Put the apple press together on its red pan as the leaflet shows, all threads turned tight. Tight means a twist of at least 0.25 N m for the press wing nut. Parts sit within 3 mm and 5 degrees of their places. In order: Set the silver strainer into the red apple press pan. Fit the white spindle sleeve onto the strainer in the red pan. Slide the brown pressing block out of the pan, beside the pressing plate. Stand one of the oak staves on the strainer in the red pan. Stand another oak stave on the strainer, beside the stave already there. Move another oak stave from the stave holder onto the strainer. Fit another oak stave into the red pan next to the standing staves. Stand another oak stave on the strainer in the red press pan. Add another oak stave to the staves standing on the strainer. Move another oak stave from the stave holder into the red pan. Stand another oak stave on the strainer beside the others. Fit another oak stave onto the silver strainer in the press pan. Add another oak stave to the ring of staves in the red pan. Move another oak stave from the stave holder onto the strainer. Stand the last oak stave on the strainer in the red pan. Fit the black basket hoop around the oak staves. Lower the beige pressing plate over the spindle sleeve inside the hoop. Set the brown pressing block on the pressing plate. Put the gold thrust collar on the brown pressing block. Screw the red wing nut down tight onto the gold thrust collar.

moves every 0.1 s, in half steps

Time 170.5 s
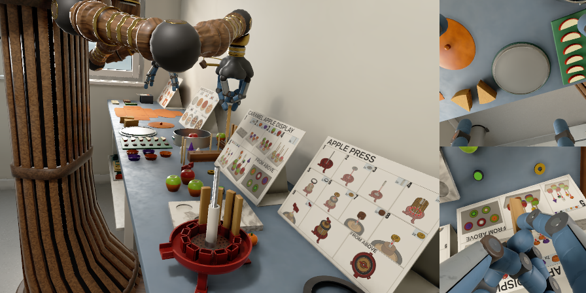C516 R514538525501599513563490577000t500534621i521501681m499517680r518500648e473493424 L420544709500600500572500431195t500610679i610500679m500390679r390500679e325518701

R503494390497506499500e437494435
R503494390497506499500e434492439
R503494390498506501500e433498444
R503494390498508501500e433492449
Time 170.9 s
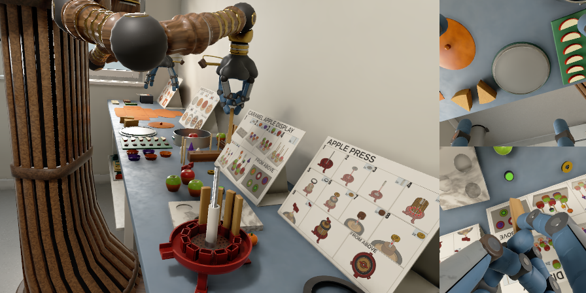C516 R515537501501599512567490574000t500534620i521501681m499517680r518500648e458493409 L420544709500600500572500431195t500610679i610500679m500390679r390500679e326518701

R501496391497508499500e428460445
R501494391497506499500e429458449
R501492391497506499500e432478459
R503494390500506500500e433492465
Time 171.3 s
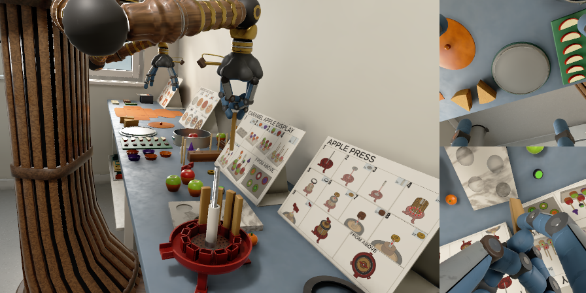C516 R516536477502599511570491570000t500534621i521501681m499517680r518500648e441487398 L420544709501600500572500431195t500610679i610500679m500390679r390500679e325518701

R503494390500506500500
R501494391497508499500
R502494392497508499500e448492479
R502494392497506499500
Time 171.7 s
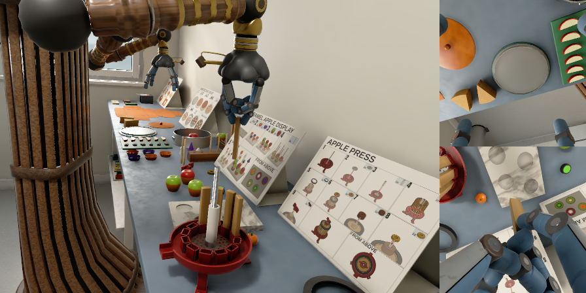C516 R516535456503599511574491567000t500534621i521501681m499517680r518500648e428487392 L420544709500600500572500431195t500610679i610500679m500390679r390500679e326518701

R502494392497506499500
R502494392497508499500e463494489
R502494392497508499500e466488490
R501494391497506499500e469486490
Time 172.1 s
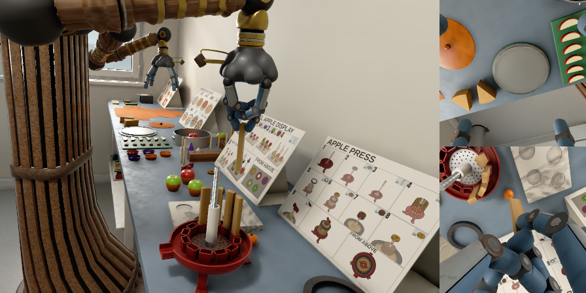C516 R517534429503599510577491563000t500534621i521501681m499517680r518500648e419486389 L420544709500600500572500431195t500610679i610500679m500390679r390500679e326518701

R502494392497506499500e475494494
R502498392497506499500e481492495
R503508399497506499500e482500497
R501542430497506499500e488522500
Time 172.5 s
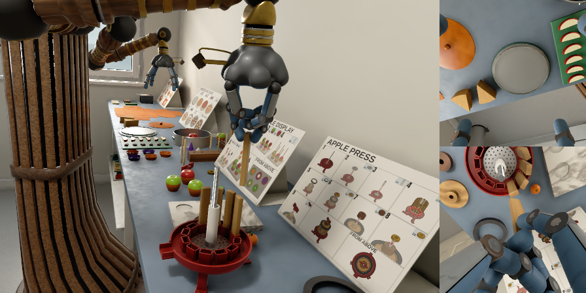C516 R518535405504599510580491560000t500534621i521501681m499517680r518500648e414485388 L420544708500600500572500431195t500610679i610500679m500390679r390500679e326518701

R500578468e488542503
R499600491e491550505
R499600503e492552507
R499582505e492544507
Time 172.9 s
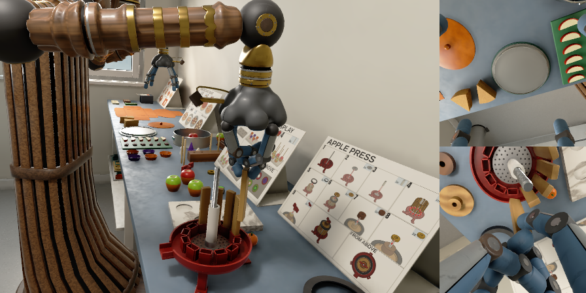C516 R519554400504600509581492558000t500534620i521501681m499517680r518500647e412495389 L420544708500600500572500431195t500610679i610500679m500390679r390500679e326518701

R498558504e494532506
R498528501499500498500e495516503
R497508502
hold
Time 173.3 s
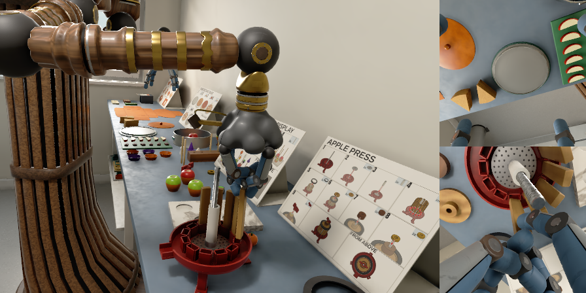C516 R518563401504600509581491559000t500534621i521501681m499517680r518500648e412499390 L420544708500600500572500431195t500610679i610500679m500390679r390500679e326518701

hold
hold
hold
R499498503
hold
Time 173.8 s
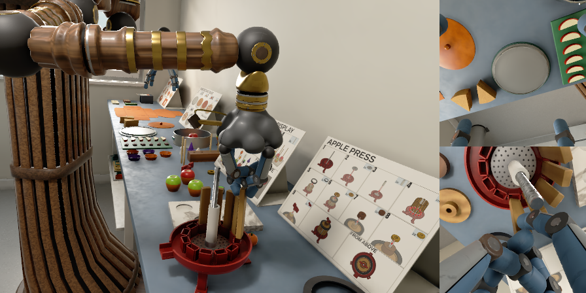C516 R519563401504600509581491559000t500534621i521501681m499517680r518500647e412499390 L420544708500600500572500431195t500610679i610500679m500390679r390500679e326518701

hold
hold
R500500500501488502500
R500504500502478503500
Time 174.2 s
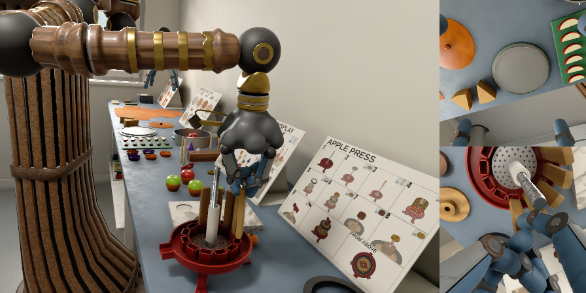C516 R519563401503600509577492563000t500534621i521501681m499517680r518500648e412499390 L420544708500600500572500431195t500610679i610500679m500390679r390500679e326518701

R500510500500484504500
R499516503
R498516501
R497512499499500498500
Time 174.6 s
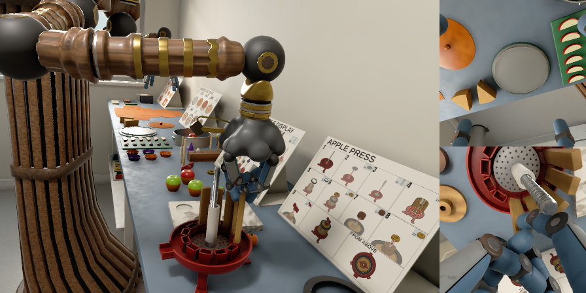C516 R519567401501600510574493567000t500534620i521500681m500517680r518500647e414500391 L420544708500600500572500431195t500610679i610500679m500390679r390500679e326518701

R497506499
hold
hold
R498510501
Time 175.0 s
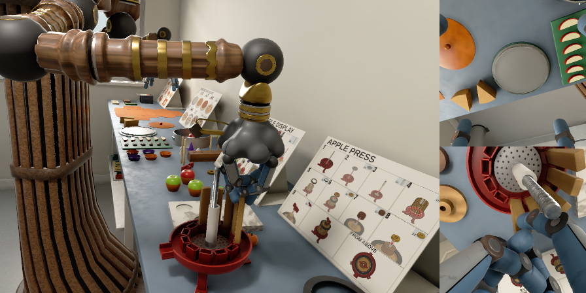C516 R519567401501600509574493567000t500534621i521500681m500517680r518500648e414501391 L420544708500600500572500431195t500610679i610500679m500390679r390500679e326518701

R498520501
R498524501
R498522501e501506502
R497512502
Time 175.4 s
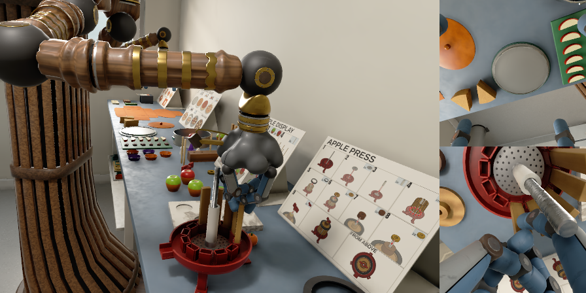C516 R519573401501600509574493567000t500534620i521500681m500517680r518500648e414503391 L420544708500600500572500431195t500610679i610500679m500390679r390500679e326518701

hold
hold
hold
Rt500500499i505500500m500505500
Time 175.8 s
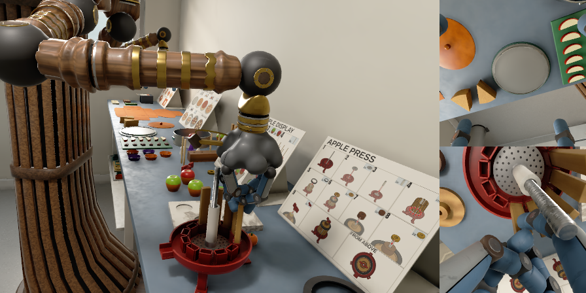C516 R519573401501600509574493567000t500534621i521501681m500516680r518500648e414503391 L420544708500600500572500431195t500610679i610500679m500390679r390500679e326518701

hold
Ri505500500m500505500
Ri506500500m500505500
Rt500500501i504500499m500505500
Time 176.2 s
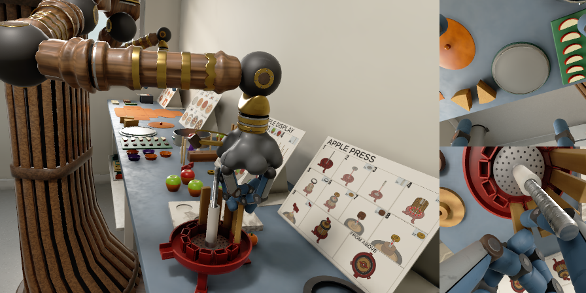C516 R519573401501600509574493567000t500534619i527501681m500522679r518500647e414503391 L420544708500600500572500431195t500610679i610500679m500390679r390500679e326518701

Rt500500502m500505500
Rm500505500
Ri501500499m500505500
Rt500500501
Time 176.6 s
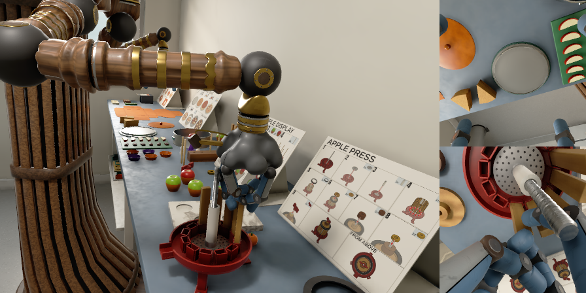C516 R519573401501600509574493567000t500534621i529501680m500528679r518500648e414503391 L420544708500600500572500431195t500610679i610500679m500390679r390500679e326518701

Rt500500499
Rt500499499
hold
R498496501t500500501
R498484501
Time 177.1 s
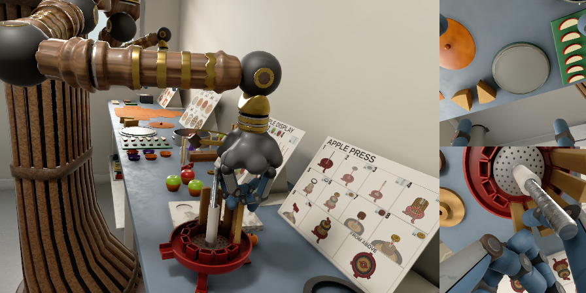C516 R519572401501600509574493567000t500534620i529501679m500529679r518500648e414503391 L420544708500600500572500431195t500610679i610500679m500390679r390500679e326518701

R498468504t500500502
R494450522500498500500
R492440546t500500501
R492458577500496500500e508484498
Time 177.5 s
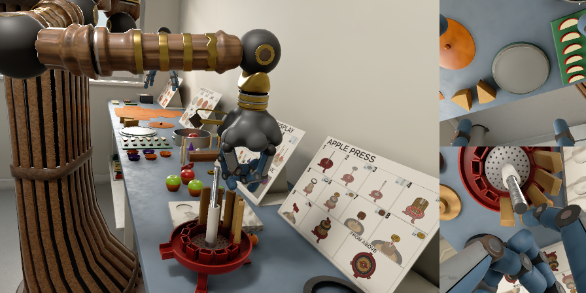C516 R518563406502600509573493567000t500534621i530501679m500529679r518500648e414500390 L420544708500600500572500431195t500610679i610500679m500390679r390500679e326518701

R489484599500494500500t500500499e510496501
R486498608500494500500t500499499e515508505
R486500608501494502500e521514508
R488500607501494502500t500500501e529514511
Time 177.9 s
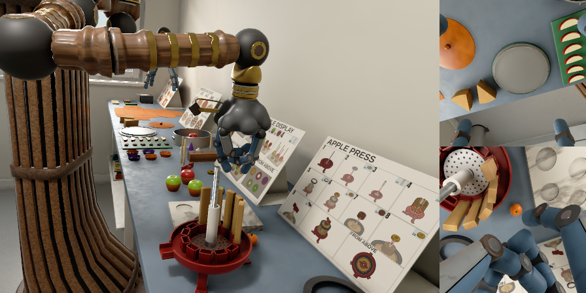C516 R516561431501600508570493571000t500534619i530501679m500529679r518500648e416500391 L420544709500600500572500431195t500610679i610500679m500390679r390500679e326517701

R488498607500494500500e534506510
R486498608500494500500t500500502e538508513
R486498608e541510515
R488498607501494502500e548510518
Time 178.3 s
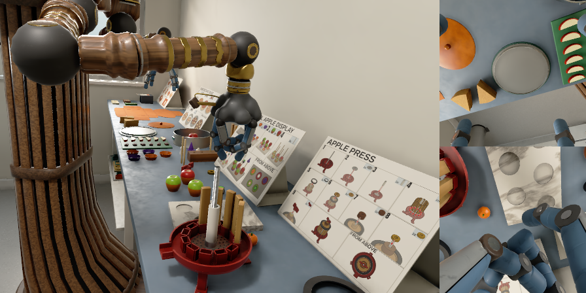C516 R513561455501600507568494573000t500534621i530501679m500529679r518500647e424502394 L420544709500600500572500431195t500610679i610500679m500390679r390500679e326518701

R487498605501494502500t500500501e554506522
R485500606500494500500t500500499
R485498606500494500500
R488498607500494500500
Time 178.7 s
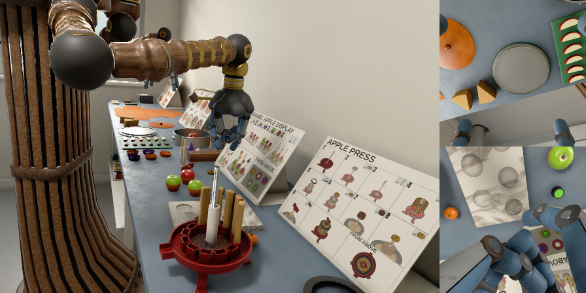C516 R511561478500600506564495577000t500534619i530501679m500529679r518500648e437504399 L420544709500600500572500431195t500610679i610500679m500390679r390500679e326518701

R488498607502494499500e568504537
R487498605501494502500t500500501
R487498605501494502500t500500502
R487498605502494499500t500500502
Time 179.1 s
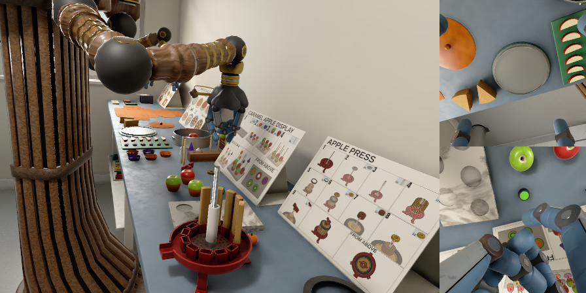C516 R509561502500600506561496579000t500535621i530501679m500529679r518500647e453505409 L420544709500600500572500431195t500610679i610500679m500390679r390500679e326518701

R487498605500494500500e574504559
R485498606500494500500e575500565
R487498605500494500500t500499499e573500569
R486498603
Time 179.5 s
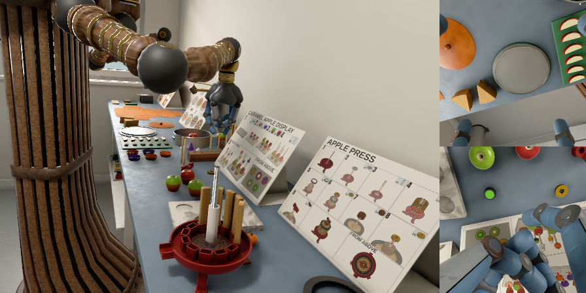C516 R506561526499600505557497582000t500534620i530501679m500529679r518500648e469505423 L420544709500600500572500431195t500610679i610500679m500390679r390500679e326518701

R486498603502496499500
R486498603502494499500
R487498605500494500500t500500501e561500592
R487498605500494500500t500500502e557494594
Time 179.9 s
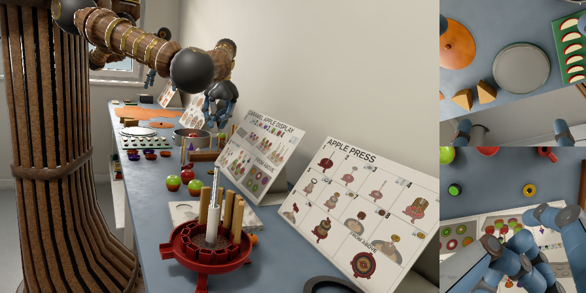C516 R504560546499600504555497584000t500534620i530501679m500529679r518500647e484506442 L420544709500600500572500431195t500610679i610500679m500390679r390500679e326518701

R486498603501494497500e550494594
R486498603501494497500e544496595
R488498602502494499500t500500501e538496601
R489498604502494499500t500500499e533496604
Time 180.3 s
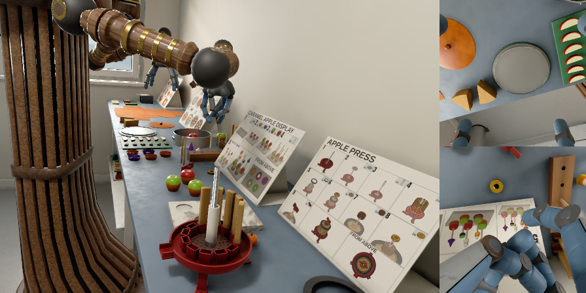C516 R501560573499600503550498586000t500534621i530501679m500529679r518500648e494504464 L420544709500600500572500431195t500610679i610500679m500390679r390500679e326517701

R493500604502494499500e527494602
R502502603500494500500e522494605
R515504600500494500500e517492604
R529510594502494499500t500500501e511490598
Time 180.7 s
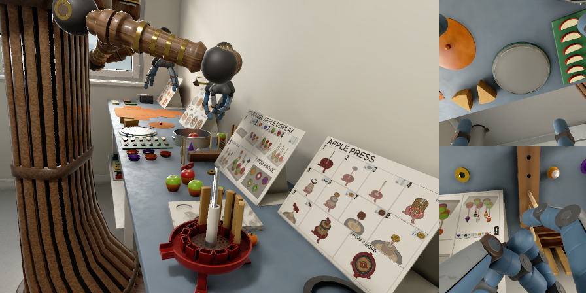C516 R503561596498600502546499589000t500534619i530501679m500529679r518500647e499502488 L420544709500600500572500431195t500610679i610500679m500390679r390500679e325518701

R546514587501494497500t500500502
R562516575501492497500t500500502
R574520563
R585522550502494496500e496490565
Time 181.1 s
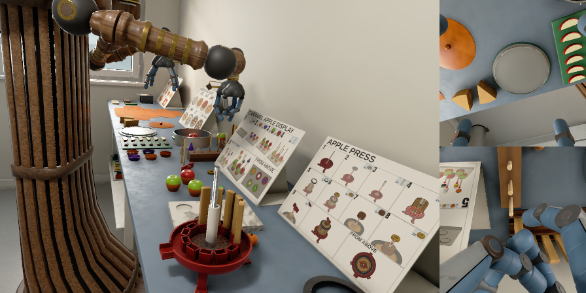C516 R518566612498600501542500591000t500535621i530501679m500529679r518500648e500500507 L420544709500600500572500431195t500610679i610500679m500390679r390500679e325517701

R587524537502494496500t500499499e496488560
R574518524502496496500
R554514513
R530506503501498497500
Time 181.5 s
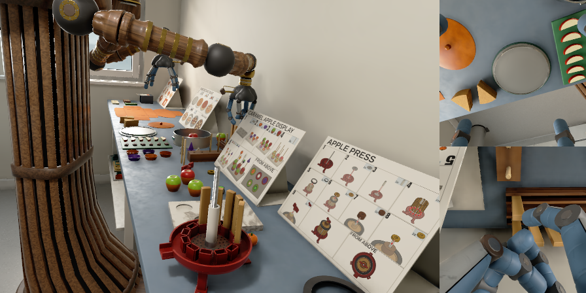C516 R531570618498600501540500592000t500534619i530501679m500529679r518500648e498499518 L420544709500600500572500431195t500610679i610500679m500390679r390500679e325518701

Rt500500501
Rt500500502
hold
Rt500500502
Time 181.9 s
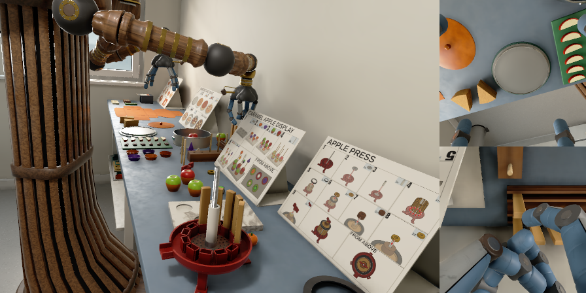C516 R533570618499600501539499592000t500534621i530501679m500529679r518500647e498499518 L420544709500600500572500431195t500610679i610500679m500390679r390500679e325517701

hold
R500498496t500500499
R499498494
hold
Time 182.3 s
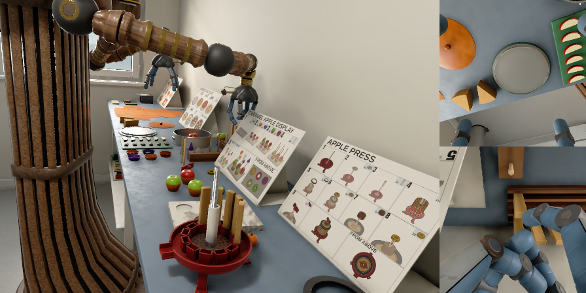C516 R533570618499600501539499592000t500534619i530501679m500529679r518500648e498499518 L420544709500600500572500431195t500610679i610500679m500390679r390500679e325518701

hold
Rt500500501
Rt500500502
R499506498t500500502
R499518498
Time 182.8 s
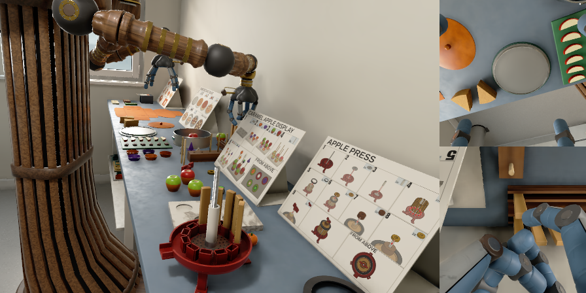C516 R533571618499600501539499592000t500534621i530501679m500529679r518500647e498499518 L420544709500600500572500431195t500610679i610500679m500390679r390500679e325518701

R496532498
R496542498502500499500t500499499
R496544498e495518507
R498540497
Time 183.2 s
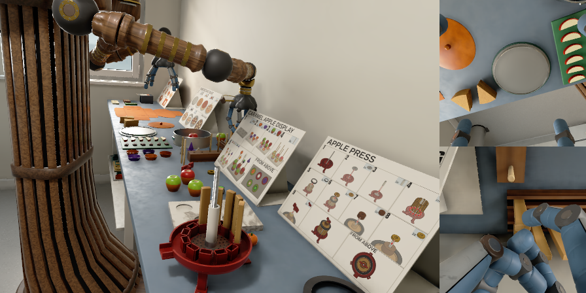C516 R533581618499600502539499592000t500534619i530501679m500529679r518500648e497503518 L420544709500600500572500431195t500610679i610500679m500390679r390500679e325518701

R499530498
R498522497t500500501
R498512497t500500502
hold
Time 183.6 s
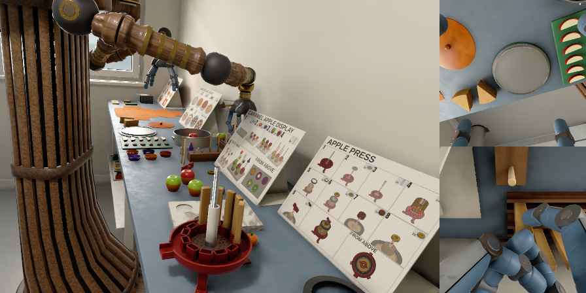C516 R533585618499600502539499592000t500534621i530501679m500529679r518500647e496506519 L420544709500600500572500431195t500610679i610500679m500390679r390500679e325518701

Rt500500502
hold
Rt500500499
R497498499
hold
R496498500
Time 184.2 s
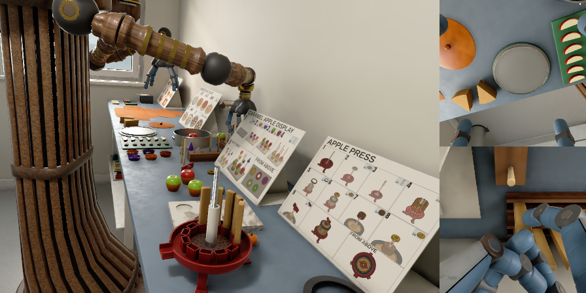C516 R533585618499600502539499592000t500534619i530501679m500529679r518500648e496506519 L420544709500600500572500431195t500610679i610500679m500390679r390500679e325518701

Rt500500501
Rt500500502
Rt500500502
hold
Ri495499500m500495500
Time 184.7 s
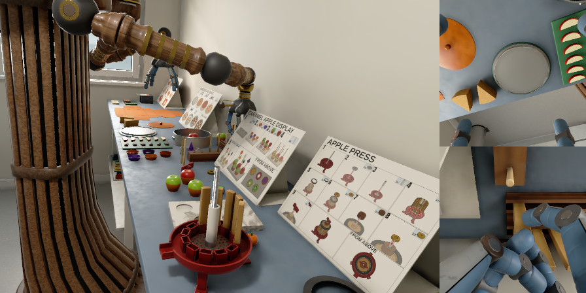C516 R533585618499600502539499592000t500535621i530501679m500529679r518500648e496506519 L420544709500600500572500431195t500610679i610500679m500390679r390500679e325518701

Rt500499499
Ri495500500m500495500
Ri495500500m500495500
Ri495500500m500495500
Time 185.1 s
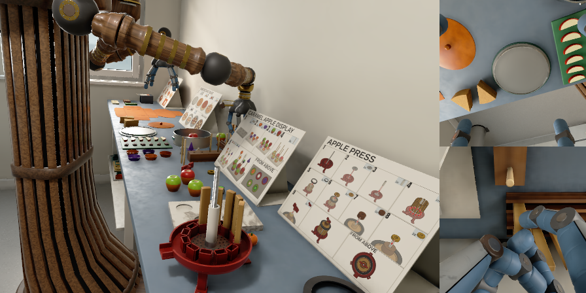C516 R533585618499600502539499592000t500534619i524500679m500524680r518500648e496506519 L420544709500600500572500431195t500610679i610500679m500390679r390500679e325518701

Rt500500501i495500500m500495500
Rt500500502i495500500m500495500
Ri495500499m500494499
Ri495501500m501495500
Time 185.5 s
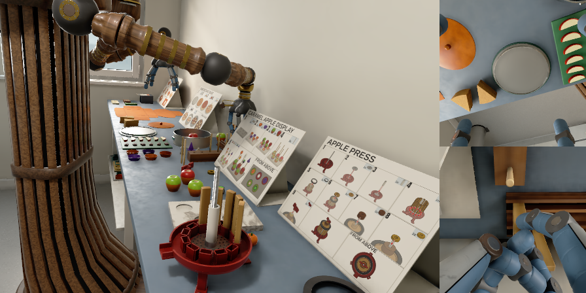C516 R533585618499600502539499592000t500534621i520500680m499520680r518500647e496506519 L420544709500600500572500431195t500610679i610500679m500390679r390500679e325518701

Ri495501500m503495500
Rt500500499i495503499m504494499
Ri493504498m505491496
R498498497i490505495m506489494
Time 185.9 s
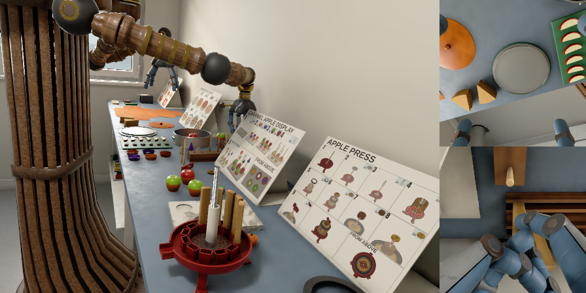C516 R533585618499600502539499592000t500534620i518499681m499519682r518500648e496506519 L420544709500600500572500431195t500610679i610500679m500390679r390500679e325518701

Ri489506494m507489494
hold
Rt500500501i497502497m502496497
R498498497t500500502
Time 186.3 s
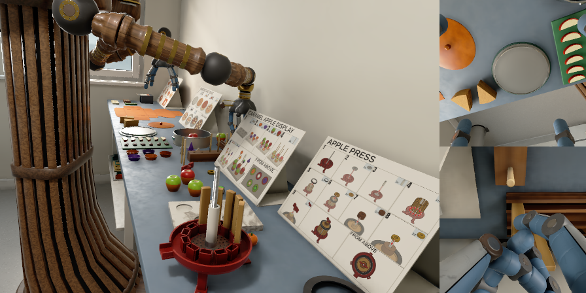C516 R533585618499600502539499592000t500534620i517499680m499518681r518500647e496506519 L420544709500600500572500431195t500610679i610500679m500390679r390500679e325518701

hold
hold
Rt500500499
hold
R498490497
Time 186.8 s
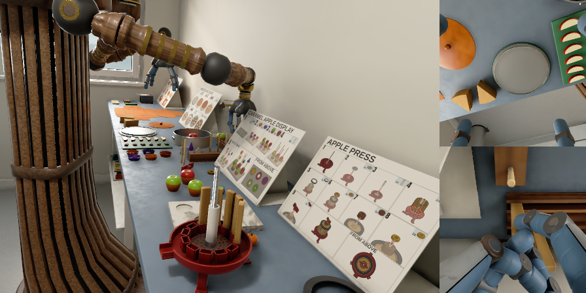C516 R533585618499600502539499592000t500534620i518498679m498518680r518500648e496506519 L420544709500600500572500431195t500610679i610500679m500390679r390500679e325518701

R498478497
R496456498
R494432497e510464501
R491410496
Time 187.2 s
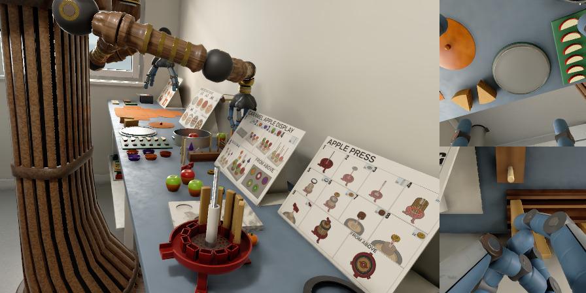C516 R532576618500600502539498592000t500534619i518498679m498518680r518500647e498502517 L420544709500600500572500431195t500610679i610500679m500390679r390500679e325518701

R490398494
R482398492
R469400490498502501500e509452495
R457418474498508501500e509462476
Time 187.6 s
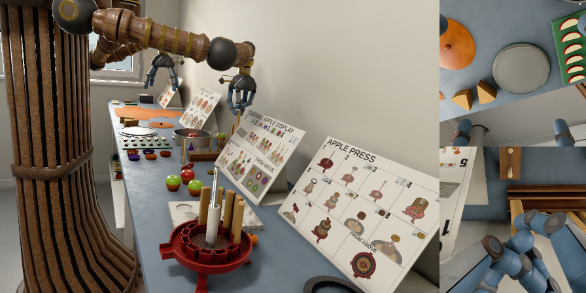C516 R528555616500600502540498592000t500534619i518498679m498518680r518500647e500492514 L420544709500600500572500431195t500610679i610500679m500390679r390500679e325517701

R446448448498512501500e508484451
R451474420499514503500e506506427
R467484401499516503500e503508415
R483490392498516504500e499512410
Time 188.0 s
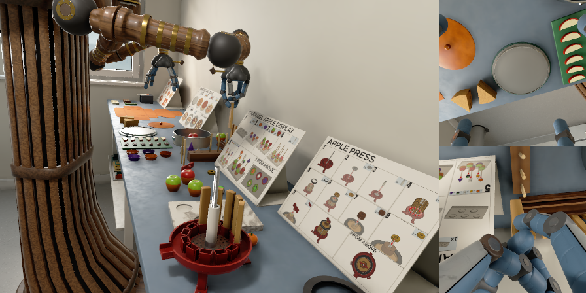C516 R520547604501600502547498588000t500534619i518498679m498518680r518500647e502491497 L420544709501600500572500431195t500610679i610500679m500390679r390500679e325518701

R489492390498514504500e494510411
R493494393498514504500e492486403
R495494392497514502500e489468402
R494492390497514502500e483478403
